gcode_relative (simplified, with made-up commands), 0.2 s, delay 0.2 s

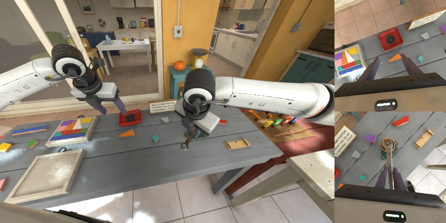R 450 -21 136, 30 -8 -95, -52 -85 -9, 22. L 460 334 169, 33 8 -94, 22 -98 -1, 80. Base. Head 13 42. Camera 151 17 503, 73 17 -67, 23 -97 0

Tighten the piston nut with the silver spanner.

T1 G91 G1 X2.0 Y7.5 Z-3.6 A-1.7 B-0.6 C0.5 S0.0
T2 G91 G1 X0.6 Y-1.9 Z-0.3
